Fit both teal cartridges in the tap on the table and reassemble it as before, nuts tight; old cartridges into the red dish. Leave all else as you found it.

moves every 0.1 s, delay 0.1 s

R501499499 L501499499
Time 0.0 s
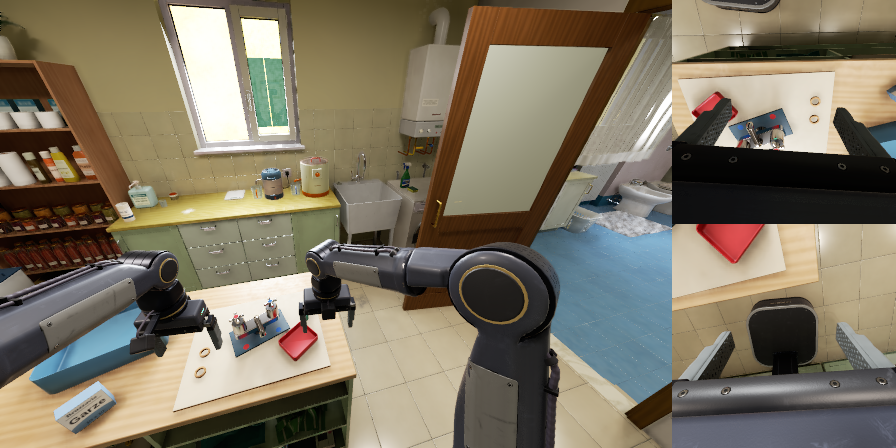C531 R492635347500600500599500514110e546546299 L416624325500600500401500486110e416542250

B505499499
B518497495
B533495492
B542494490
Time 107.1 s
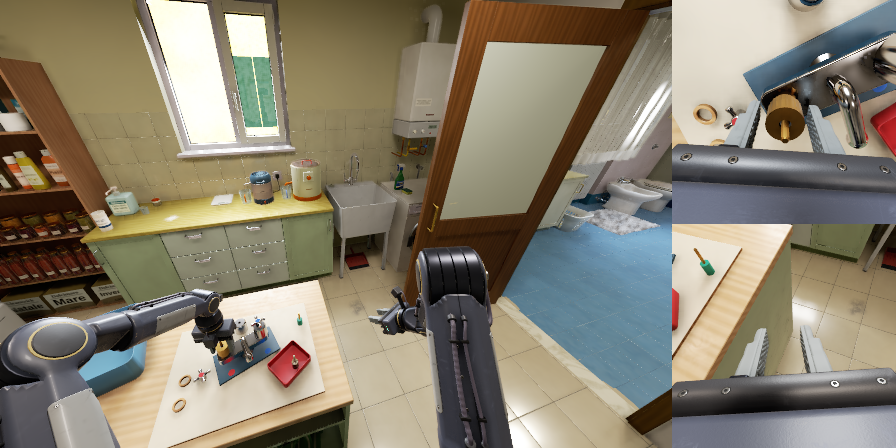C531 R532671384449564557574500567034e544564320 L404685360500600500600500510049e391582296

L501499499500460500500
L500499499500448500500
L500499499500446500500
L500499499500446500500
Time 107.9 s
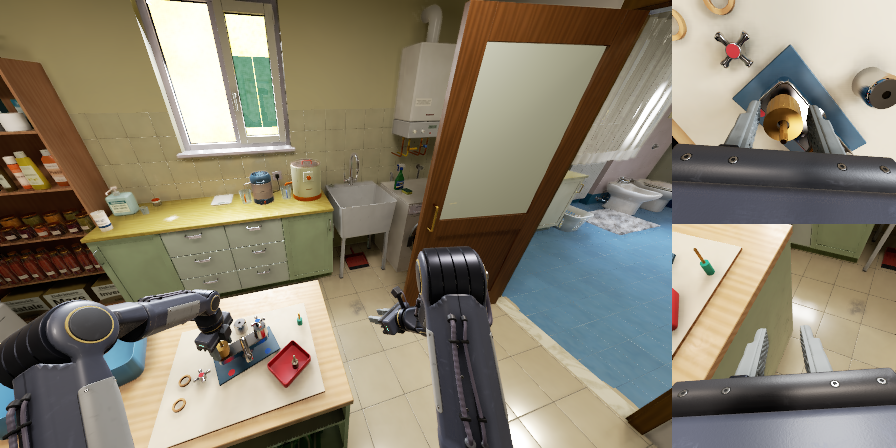C531 R532671384449564557574500567034e544564320 L404685360500600500507500600049e400576299

L500499499500446500500
L500499499500445500500
L501499499500445500500
L501499500500445500500
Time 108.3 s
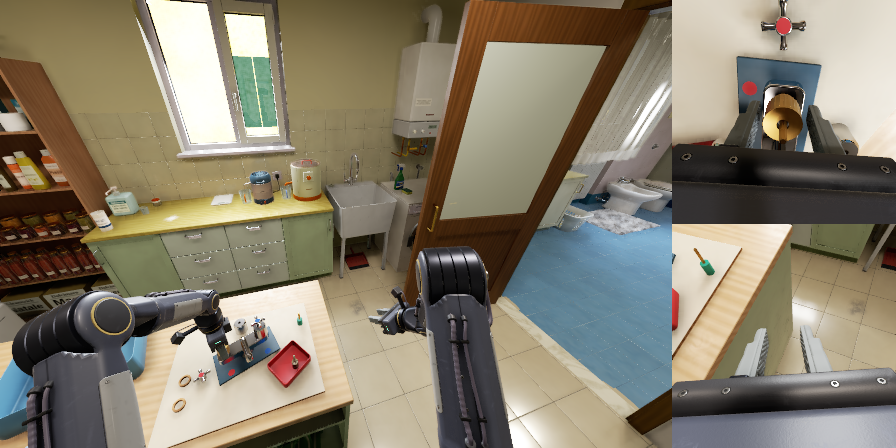C531 R532671384449564557574500567034e544564320 L404685360500600500432500573049e406574302

L501499499500446500500
L500500499500445500500
L500500499500445500500
L500499499500445500500
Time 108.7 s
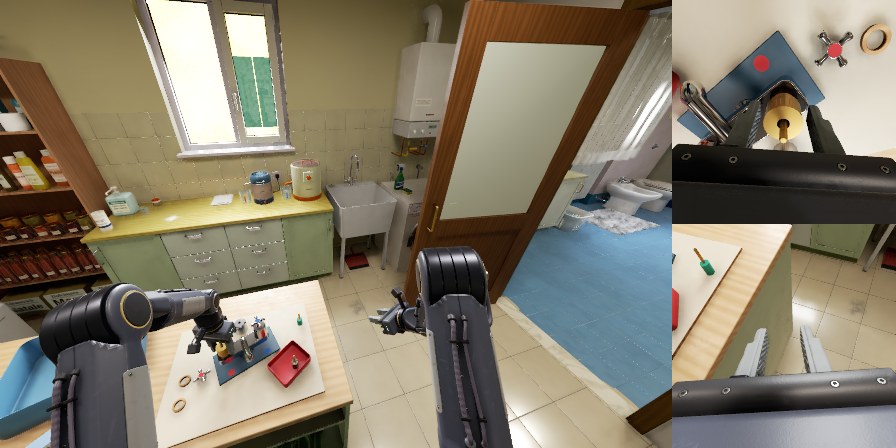C531 R532671384449564557574500567034e544564320 L404685360500600500400500501049e412572304

L500499499500445500500
L500499499500445500500
L500499499500445500500
L501499499500445500500
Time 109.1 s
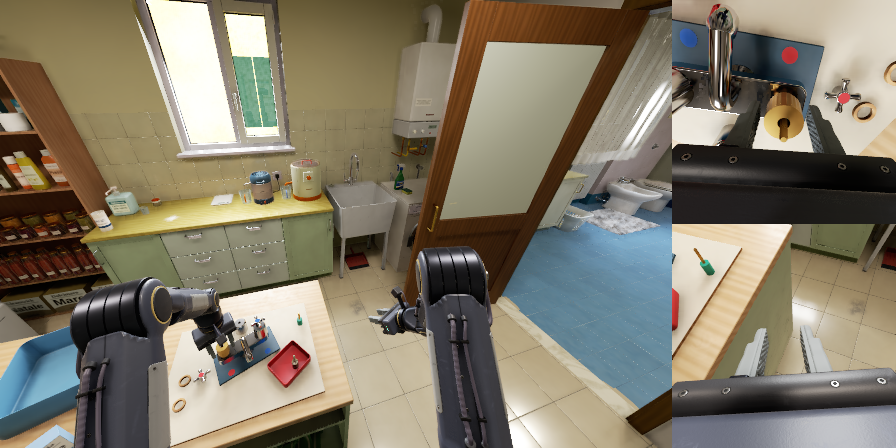C531 R532671384449564557574500567034e544564320 L404685360500600500430500428049e420571307

L501499499500445500500
L500499499500445500500
L500500499500445500500
L500500499500446500500
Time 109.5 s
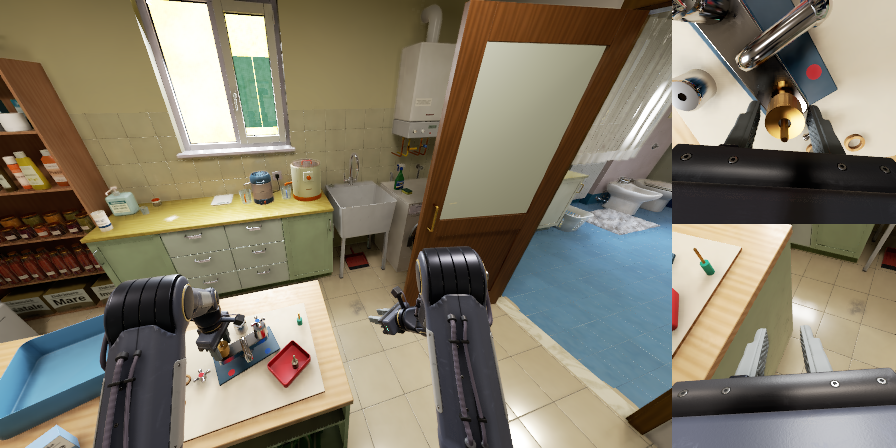C531 R532671384449564557574500567034e544564320 L404685360500600500504500400049e427571310

L500499499500445500500
L500499499500446500500
L500499499500445500500
L501500499500444500500
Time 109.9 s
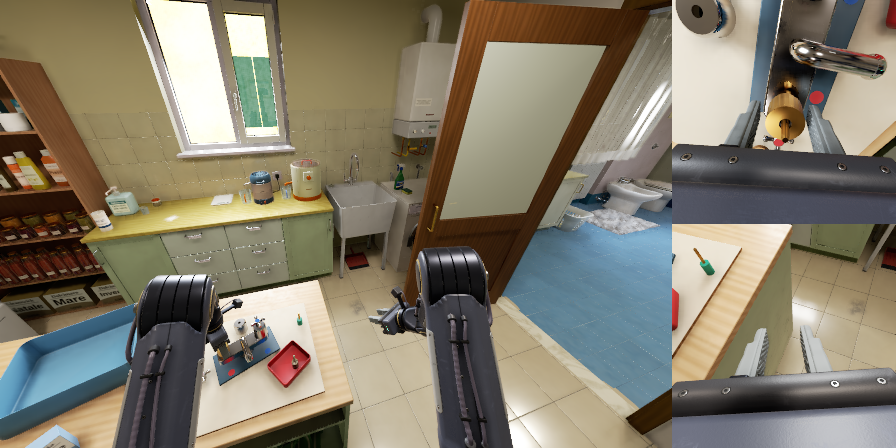C531 R532671384449564557574500567034e544564320 L404685360500600500575500434049e435572312

L501499499500446501500
L500499499500463501500
L500499499500485500500
hold
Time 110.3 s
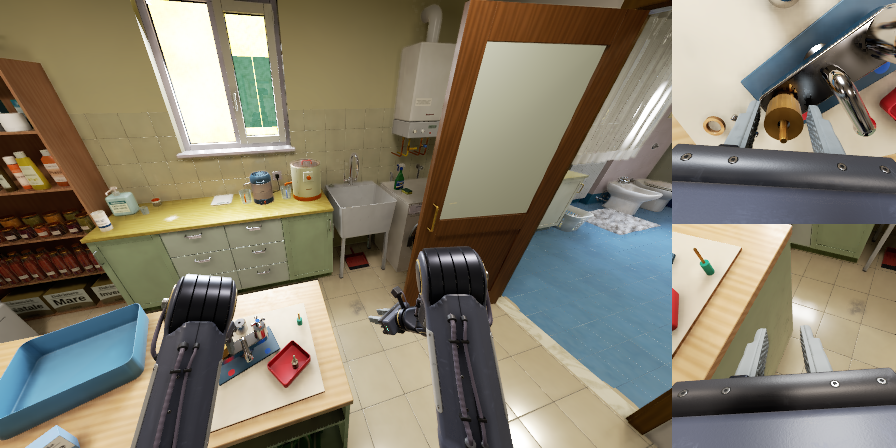C531 R532671384449564557574500567034e544564320 L404685360500600500600500492049e443575315

L500500499501500500460
L500500500501501500460
L500499500500501500460
L500499499500500500460
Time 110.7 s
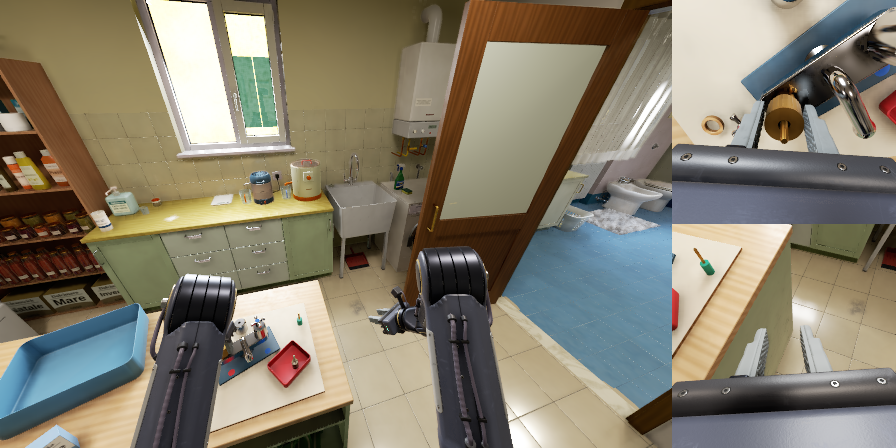C531 R532671384449564557574500567034e544564320 L404685360500600500600500492036e442575315

L500499499500501500500
L500499499500518500500
L500499499500540500500
L499499499500552500500
